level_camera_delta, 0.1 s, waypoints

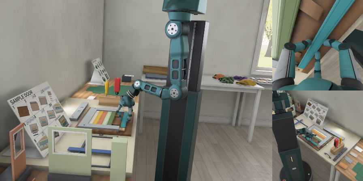R -31 548 1437, -2 100 0, 100 2 -4, 40, tips 0 -28 153, 24 14 152, -24 14 153. Base. Camera 1379, 2 24 97, 100 -7 0

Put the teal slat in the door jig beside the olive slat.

R496503500500499499485t500504498i499498500m501498499 B500500500
